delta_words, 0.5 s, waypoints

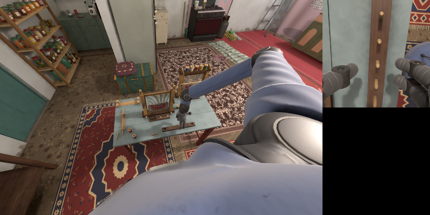R 173 911 484, 0 100 1, 20 0 -98, 60, tips 0 -42 177, 15 41 178, -15 41 178. Base. Head -23 53. Camera 994, 0 81 59, 100 0 0

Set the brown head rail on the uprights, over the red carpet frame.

R left 1 down 60 near 3 open 1t500500500i500500500m500500500 B500500500 E500500
